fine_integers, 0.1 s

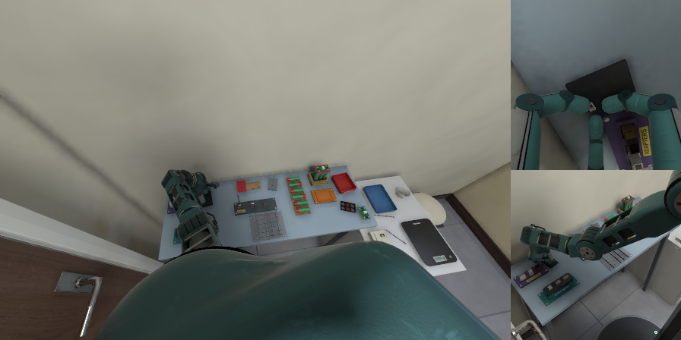R 575 -69 13, -1 0 -100, -29 96 0, 19, tips 0 -17 136, 15 9 136, -15 9 137. Base. Head -35 55. Camera 89 -41 824, 47 -33 -82, -57 -82 0
57534,-6911,1275,4581,-31019,2,1853,0,-1736,13624,1530,883,13625,-1530,883,13653,0,0,0,-6098,9595

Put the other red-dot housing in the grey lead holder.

57442,-6836,527,4592,-31045,14,1840,0,-1731,13624,1483,914,13609,-1570,933,13670,-2,0,1,-6092,9595
